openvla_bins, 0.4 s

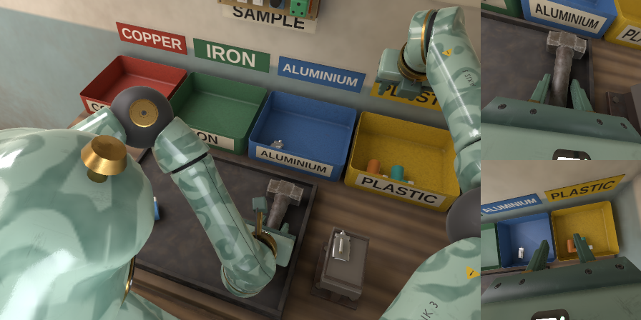R 316 -138 717, 16 19 97, 96 22 -20, 48. L 72 141 773, 29 -16 94, 93 28 -24, 40. Base. Camera 711, 0 -65 -76

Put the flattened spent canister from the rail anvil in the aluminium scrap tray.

128 128 128 128 128 128 112 128 126 122 128 128 128 93 128 128 128
